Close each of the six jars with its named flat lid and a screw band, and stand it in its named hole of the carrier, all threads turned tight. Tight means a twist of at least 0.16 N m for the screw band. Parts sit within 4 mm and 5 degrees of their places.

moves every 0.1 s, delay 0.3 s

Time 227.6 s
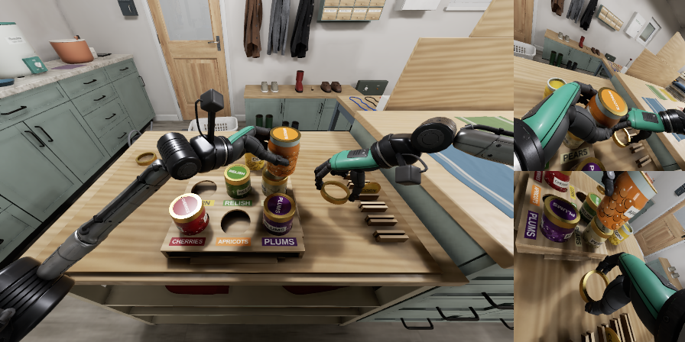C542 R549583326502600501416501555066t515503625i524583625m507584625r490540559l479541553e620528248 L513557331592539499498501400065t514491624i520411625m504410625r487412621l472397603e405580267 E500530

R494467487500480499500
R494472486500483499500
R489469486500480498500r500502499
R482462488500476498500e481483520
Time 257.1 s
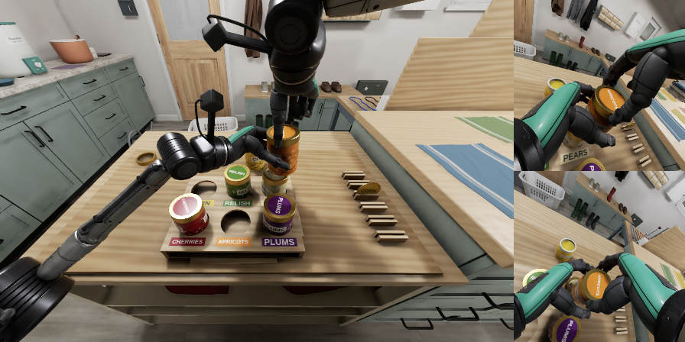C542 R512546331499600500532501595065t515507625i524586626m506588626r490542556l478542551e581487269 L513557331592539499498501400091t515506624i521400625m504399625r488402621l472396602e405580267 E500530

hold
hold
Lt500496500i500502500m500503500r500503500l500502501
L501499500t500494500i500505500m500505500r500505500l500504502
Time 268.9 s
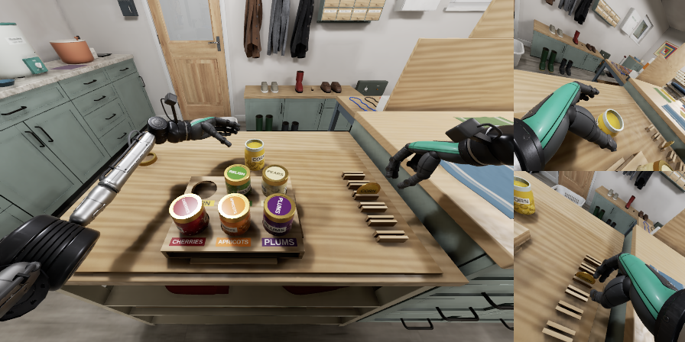C542 R586575325483599500501501600022t515528624i524565625m506565625r490540566l479539560e625537222 L478572379593534485484500401096t515513623i521394624m504393625r487393622l472396602e414570281 E500530

R497510514501500500500 L512513498
R496515519 L518520498
R496518519 L522525497500501501500
R496519515 L523527496
R496518508 L522524496
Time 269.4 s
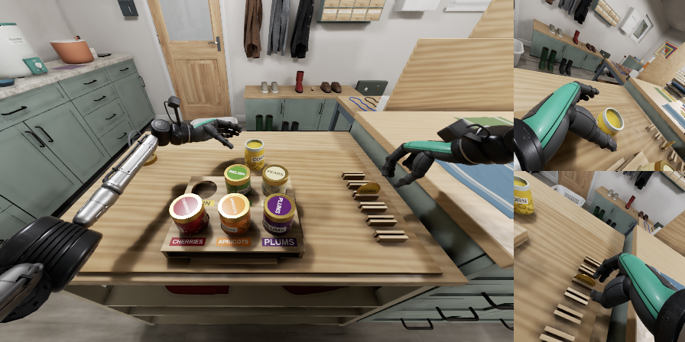C542 R585577329483599500501500600022t515528624i524565625m506565625r490540566l479539560e625536225 L481575379593534485484500401096t515513623i521394624m504393625r487393622l472396602e415571281 E500530

R497518503 L519521496
R497516500 L516516497
R497514500 L513513498
R498509500 L508508498
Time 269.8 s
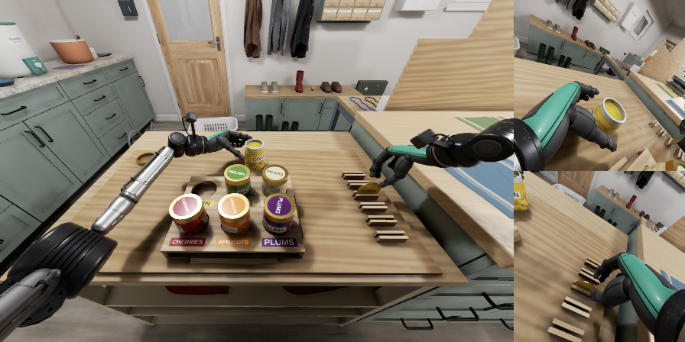C542 R583585335483598500501500600022t515528624i524565625m506565625r490540566l479539560e625533232 L490585377592534484483500401096t515513623i521394624m504393625r487393622l472396602e420575280 E500530

L503504499
R500501499
L500499500
hold
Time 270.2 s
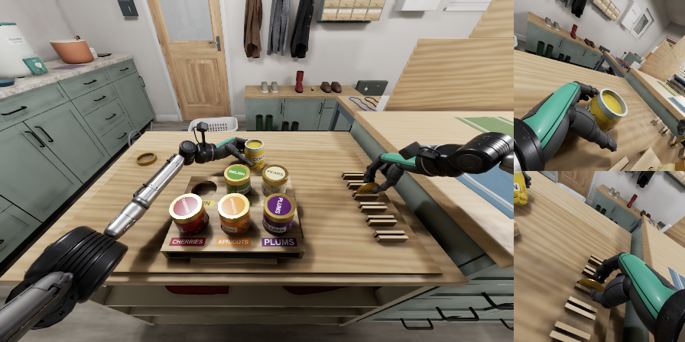C542 R582591335483598500501500600022t515528624i524565625m506565625r490540566l479539560e624533233 L495591376593534484483500401096t515513623i521394624m504393625r487393622l472396602e423578279 E500530

hold
hold
L500499500
hold
R500499500 L500499500
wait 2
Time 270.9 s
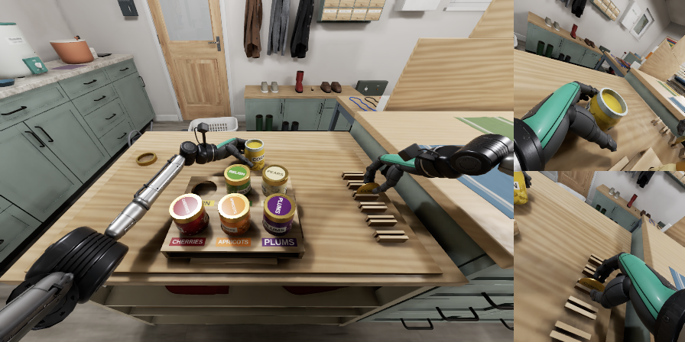C542 R582591335483598500501500600022t515528624i524565625m506565625r490540566l479539560e625533233 L495591376593534484483500401096t515513623i521394624m504393625r487393622l472396602e424578279 E500530

Rt500505500i500495500m500496500 Lt500490501i500505501m500505500r500505500l500503502
hold
Rt500505500i500495500m500496500 Li500505501m500505500l500503502
Rt500504500i500495500m500496500 Lt500494500i500506500m500505500r500504500l501504502
Rt500504500i500495500m500496500 Lt500493500m500505500r500504500
Rt500504500i500495500m500496500 Lt500493500i500505500m500505500r500504500l500504502
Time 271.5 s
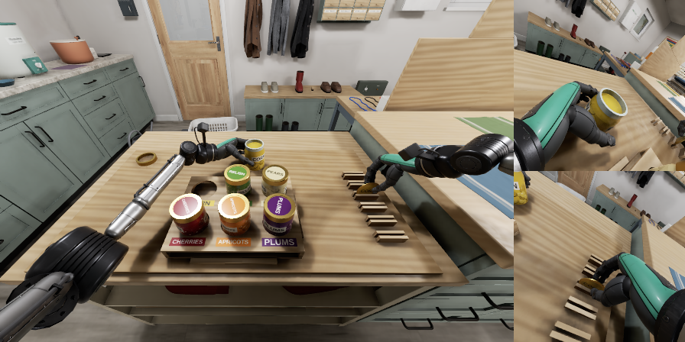C542 R582591335483598500502500600015t515532624i524561625m506562625r490540566l479539560e625533233 L495591377593534484483500401090t515504624i521399625m504398625r488398622l472399604e424578279 E500530

Rt500504500i500494500m500496500 Lt500493500i500505500m500505500r500504500l500504502
Rt500504500i500494500m500496500 Lt500492500i500505500m500505500r500504500l500504502
Rt500505500i500496500m500495500 Lt500492500i500505500m500505500r500504500l500504502
Rt499500500i499499499m500495500 Lt500498500i500505500m500505500r500504500l500504502
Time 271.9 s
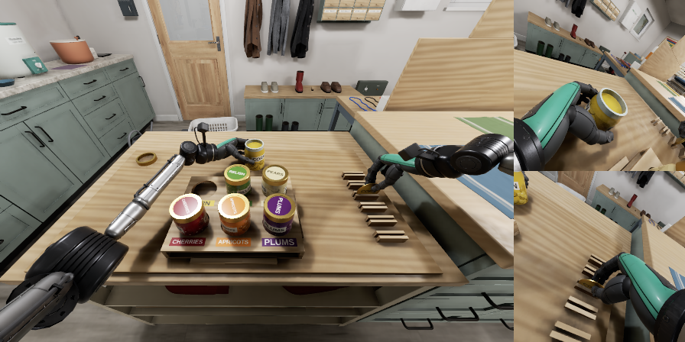C542 R582591335483598500501500600005t515536624i524556626m506557625r490540566l479539560e625533233 L495591377593534484483500401077t515496624i521405625m504403625r488402622l472403606e424578279 E500530

Rt500504499i499496499m500500499 Li501500500m500505500r500504500l500504501
Rt500508497i498494498m500499498r500500499l500500499 Lt500494500i500503500m500501500r500507500l500504501
Rt501513495i498492497m500497497r500500497l501500497 Lt501480499i500509501m500503500
Rt501513495i498492497 Lt502468496i499516500m500506500
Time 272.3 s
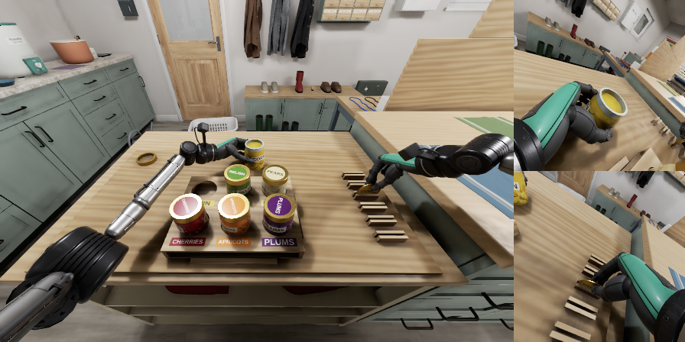C542 R582591335483598501502500600002t515536625i524554626m506553626r490540566l479539560e625533233 L495591377593534484483500401069t515492624i521409625m504408625r488407622l472408608e424578279 E500530

R501496500r500500497 L500496500t502465494i499517500m500508500r500504500
R502490500t501512496r500500497l501500498 L500489501i499518499m500509499l499497499
R503480500l501500498 L500476501
R505470499 L500462500
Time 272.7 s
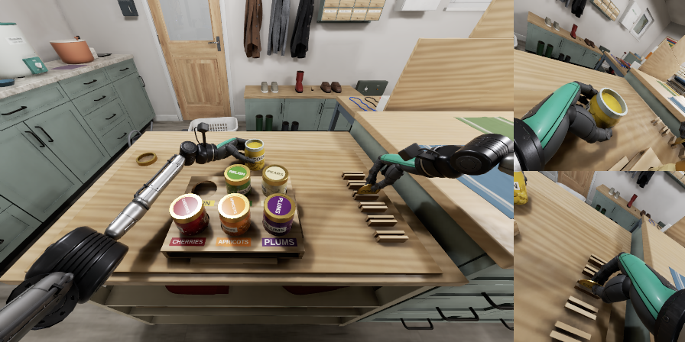C542 R582591335483598500502500600000t515538624i524553626m507554624r490540563l479539557e625533233 L495591376593534484483500401066t515490625i521410626m504409625r488411622l473415610e424578279 E500530

R504463498499501501500r500500497l500500498 L499453498
R500458498497504502500 L500447496500499500500e485484506
R490456499494509505500 L504449488500498500500e480487501
R477456499489516509500t502512496m499495498r500501498l500501498 L510456474500497500500e475493493
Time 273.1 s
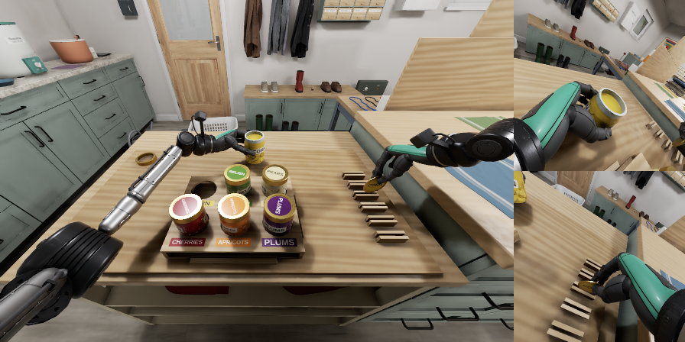C542 R584582335483598500502500600000t515538624i524552626m507555625r490540561l479539555e625533231 L495581377592535484483500401065t514490625i520410625m504409625r487410622l473416611e422575280 E500530

R468457498485522512500 L516469460500496500500e472500485
R463459497482525513500 L519482450500495499500e471504480
R461461497482526513500r500501499l500501499 L522491444500495499500
R461462497482526513500 L523494442500496499500
